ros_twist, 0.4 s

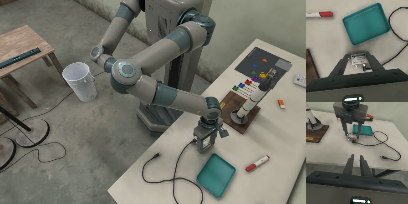R 360 397 867, -8 78 -62, 100 10 0, 23. L 295 592 823, 1 26 -97, 100 -6 0, 72. Camera 681 664 1612, -35 -45 -82, -79 61 0

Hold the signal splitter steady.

right_twist: {linear: {x: 0.000, y: 0.000, z: 0.000}, angular: {x: 0.00, y: 0.00, z: 0.00}}
right_gripper: {position: 0.023}
left_twist: {linear: {x: 0.055, y: -0.152, z: 0.028}, angular: {x: 0.00, y: 0.00, z: 0.26}}
left_gripper: {position: 0.061}
